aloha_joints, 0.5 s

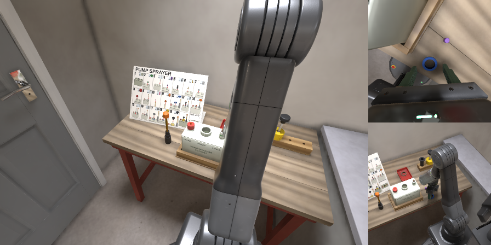R joints -10 30 119 0 31 -31, 381 -11 44, 0 0 -100, 64 -76 0, 67. Torso joints 366. Base. Camera -91 34 676, 69 30 -66, 40 -92 0
[-0.170, 0.529, 2.079, 0.005, 0.534, -0.535, 0.61, 0.366, 0.000, 0.000, 0.000]

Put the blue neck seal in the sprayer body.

[-0.170, 0.548, 2.079, 0.004, 0.514, -0.554, 0.61, 0.366, 0.000, 0.000, 0.001]
